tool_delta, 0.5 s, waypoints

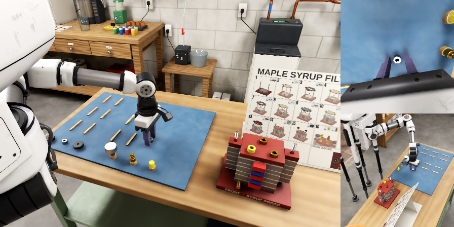R -91 544 626, -1 100 0, -38 0 -93, 36. Base. Camera 567, -2 57 82, 100 3 0

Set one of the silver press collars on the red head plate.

R500500500500500500473 B500500500
